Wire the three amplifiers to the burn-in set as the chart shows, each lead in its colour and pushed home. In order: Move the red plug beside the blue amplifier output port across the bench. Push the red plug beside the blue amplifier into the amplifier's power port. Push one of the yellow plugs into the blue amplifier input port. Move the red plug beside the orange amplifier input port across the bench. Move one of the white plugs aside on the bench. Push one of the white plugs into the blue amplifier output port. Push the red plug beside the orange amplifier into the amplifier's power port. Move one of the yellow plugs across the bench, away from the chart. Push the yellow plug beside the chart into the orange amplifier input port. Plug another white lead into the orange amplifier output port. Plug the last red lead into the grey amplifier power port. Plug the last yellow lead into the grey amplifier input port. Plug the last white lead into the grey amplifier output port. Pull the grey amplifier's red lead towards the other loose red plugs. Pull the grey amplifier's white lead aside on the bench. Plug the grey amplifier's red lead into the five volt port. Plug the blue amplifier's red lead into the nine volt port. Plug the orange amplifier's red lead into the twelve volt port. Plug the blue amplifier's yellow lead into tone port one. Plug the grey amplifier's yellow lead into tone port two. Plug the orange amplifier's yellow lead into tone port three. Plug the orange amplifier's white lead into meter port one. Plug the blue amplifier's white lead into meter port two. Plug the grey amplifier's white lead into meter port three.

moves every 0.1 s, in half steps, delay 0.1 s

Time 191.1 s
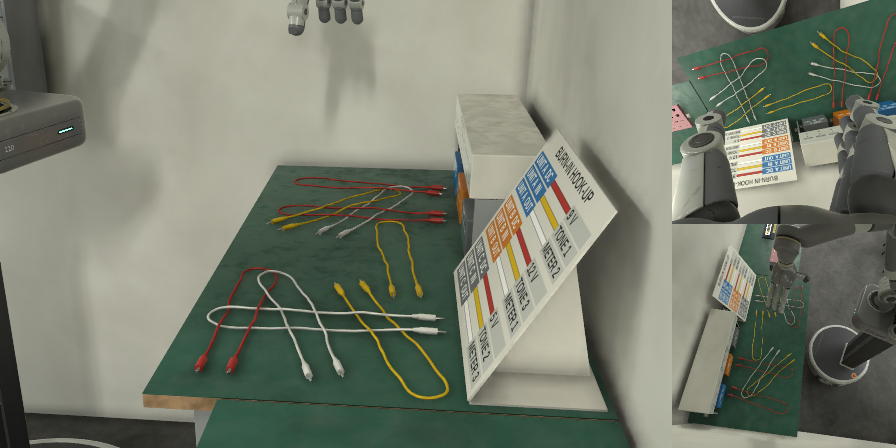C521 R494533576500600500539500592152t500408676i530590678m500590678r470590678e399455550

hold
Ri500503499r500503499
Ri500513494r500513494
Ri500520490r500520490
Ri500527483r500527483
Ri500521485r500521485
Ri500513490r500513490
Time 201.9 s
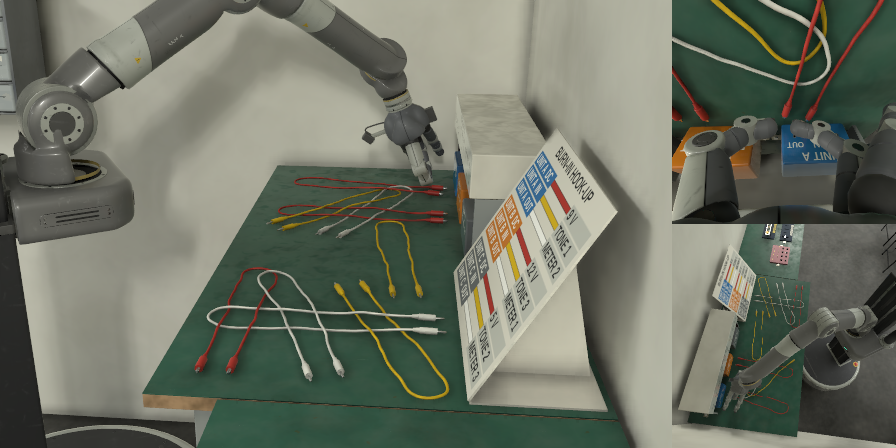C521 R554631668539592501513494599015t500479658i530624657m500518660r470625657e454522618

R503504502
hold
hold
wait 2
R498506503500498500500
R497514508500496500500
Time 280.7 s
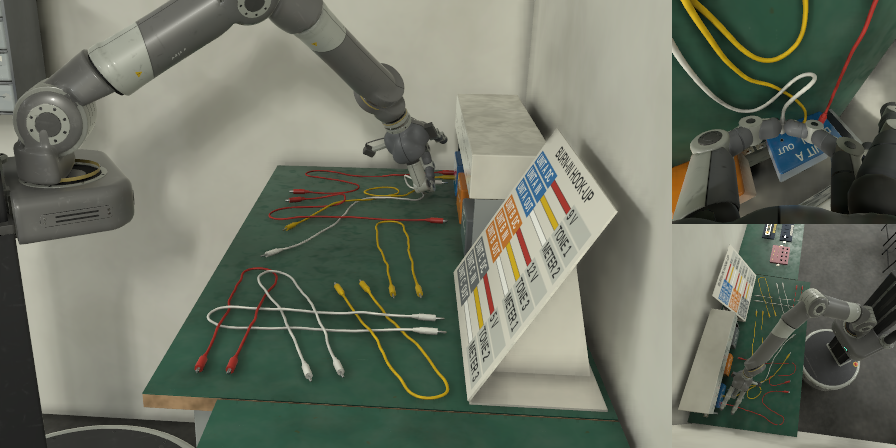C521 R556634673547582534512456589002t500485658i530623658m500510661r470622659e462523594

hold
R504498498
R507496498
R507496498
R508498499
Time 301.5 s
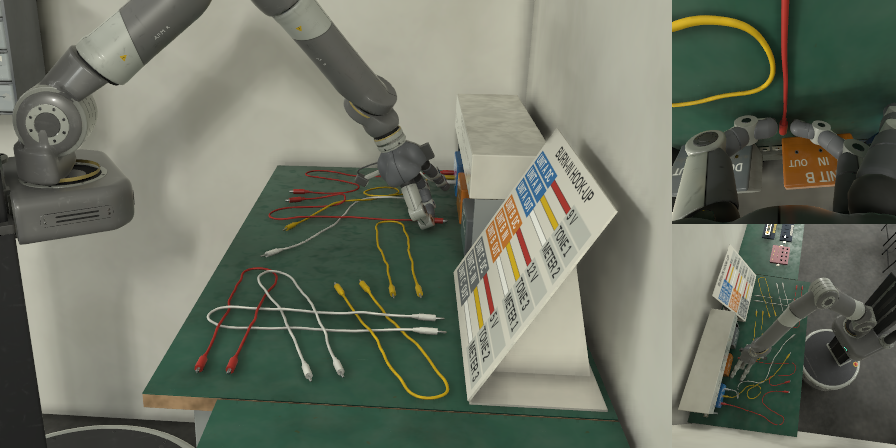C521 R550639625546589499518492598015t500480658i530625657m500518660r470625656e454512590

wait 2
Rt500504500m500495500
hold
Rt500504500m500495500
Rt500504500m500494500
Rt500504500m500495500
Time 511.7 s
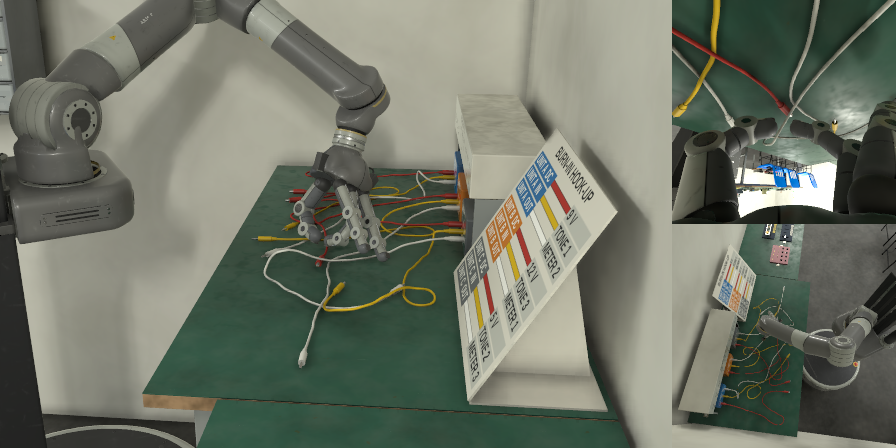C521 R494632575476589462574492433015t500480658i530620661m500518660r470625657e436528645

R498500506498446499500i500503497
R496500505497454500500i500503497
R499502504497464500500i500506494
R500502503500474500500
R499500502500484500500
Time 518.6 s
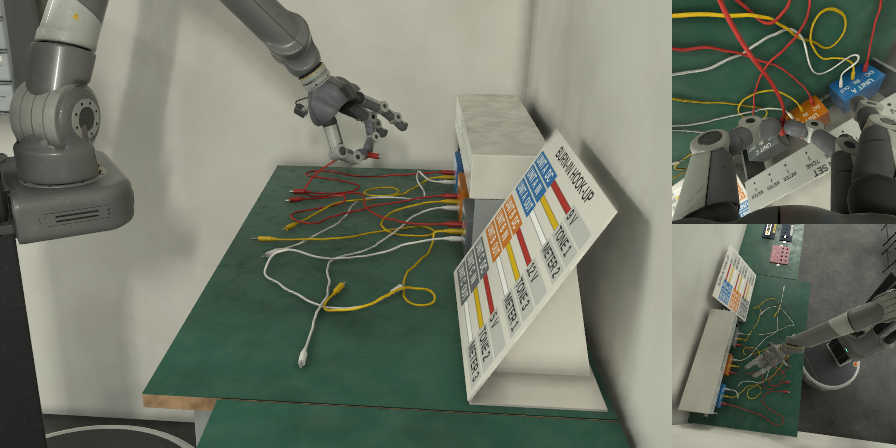C521 R519606638556582508551458575003t500484659i530594676m500510661r470595676e404488615

R536470602514474495500e544506478
R535472604512476497500
R532474604514478498500
R529474607514478498500
R527474608514480498500
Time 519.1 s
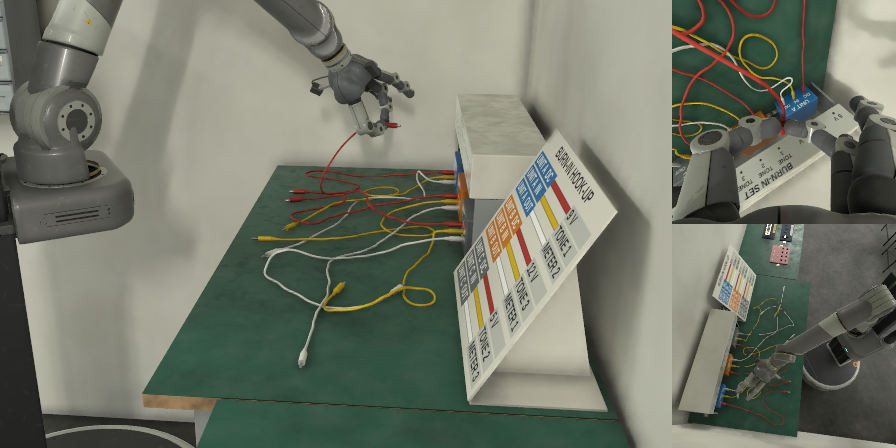C521 R529598667555578530530448580003t500484659i530594676m500510661r470595676e415490612

R524474608513482500500
R525474606513482500500
R530476600516484499500
R550476560521490498500e555530494
R574474515525496496500e565528467
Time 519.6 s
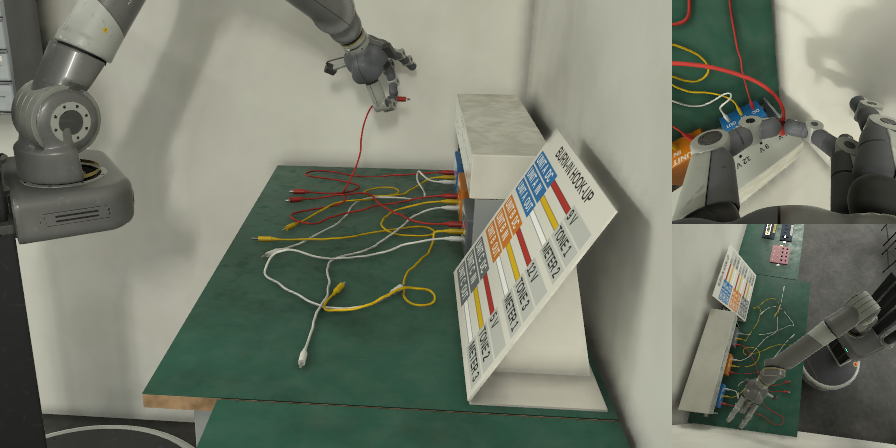C521 R536590697550573547515439578003t500484659i530594676m500510661r470595676e427497616

R579486492528498496500e579532442
R568514486525498496500e585538431
R554536491524500498500
R543550492521500498500
R532566491517500498500
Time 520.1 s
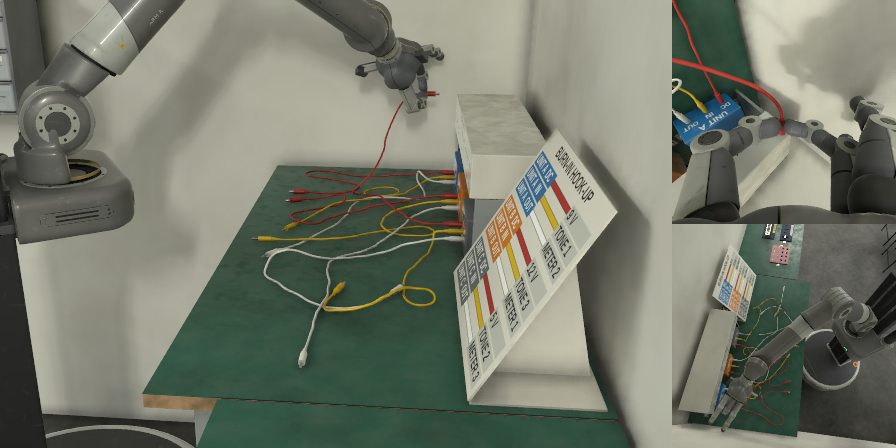C521 R554589699551559562511424563003t500484660i530594676m500510661r470595676e446506603

R522564494511500498500
R512552497507500500500
R506538499t500517488m500475482r500499501
R504524498t500515490i500499501m500477485
R501512498t500512492i500496502m500482489r500495502
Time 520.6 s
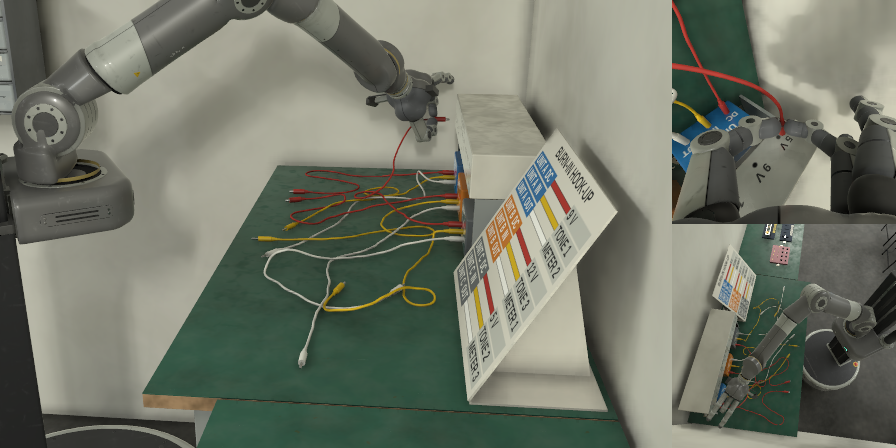C521 R559604698552553567510419557003t500484660i530594676m500510661r470595676e462521589

Rt500510493i500497501m500486491r500497501
Ri500499500r500499500
Ri500502499r500502499
hold
hold
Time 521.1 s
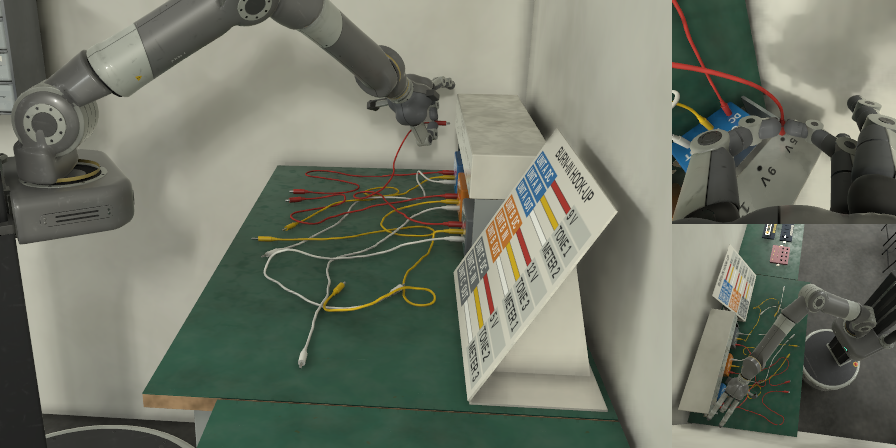C521 R560605698552553567510418557003t500484659i530592677m500510661r470592677e463523588

hold
R504498498
R510496497
R512496497
R511498498
R508500499
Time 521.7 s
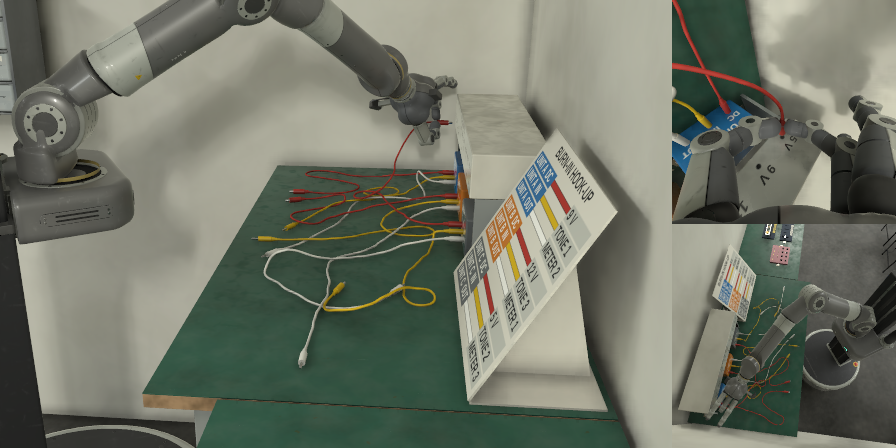C521 R561605697551553567510418557003t500484659i530593677m500510661r470593677e463523589

R507502500
R507500500
R504500501
R506500499
R506500499
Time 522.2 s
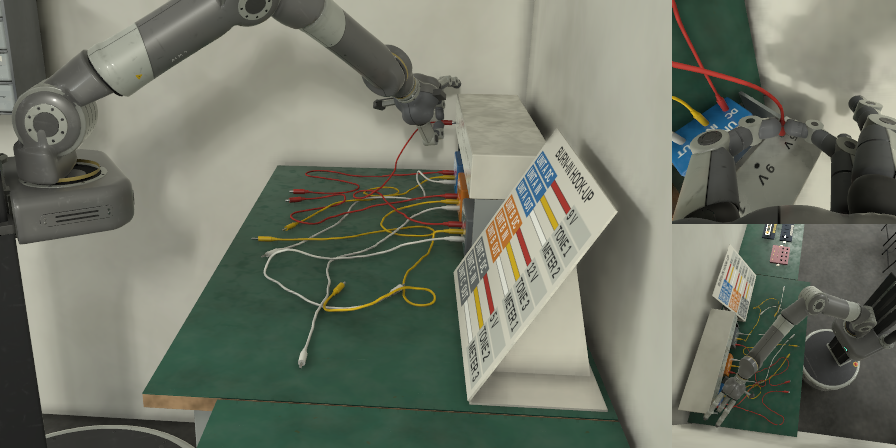C521 R563605697551553567510418557003t500484659i530593677m500510661r470593677e463523591

R506500499t500511493i500501500m500483489r500502499
R507500498t500513492m500480487
R510500497t500514490m500478485
Rt500516489m500476483
R508500496t500518488m500474481
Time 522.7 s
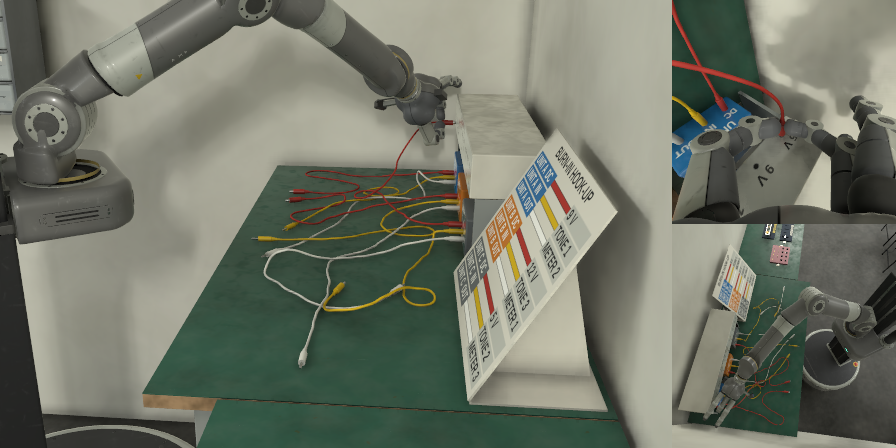C521 R564605698551553568510418557003t500484659i530594677m500510661r470595676e463524592

Rm500472480
hold
hold
hold
R511498496
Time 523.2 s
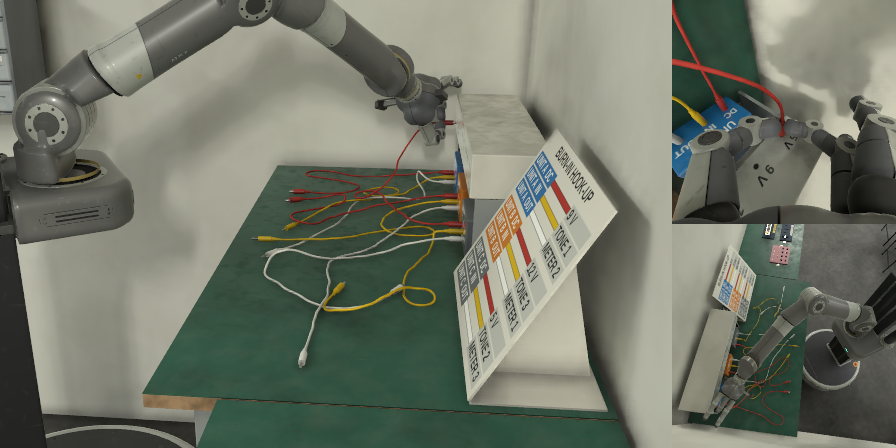C521 R564605697551553567510418557003t500484659i530594677m500510661r470595676e463524592

R515498494
R519496492
R522496491
R526498492500502497500
R526498492
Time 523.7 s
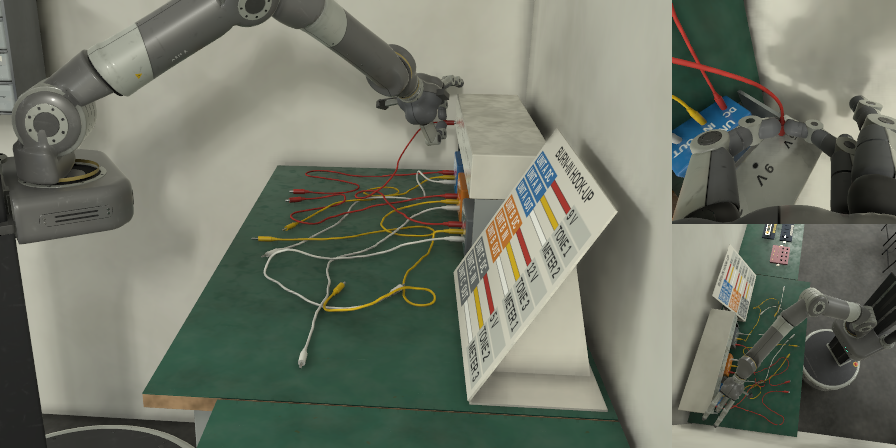C521 R565605697551553568510418557003t500484660i530594677m500510661r470595676e463524593

R519498494
hold
R508500496
R501500498
hold
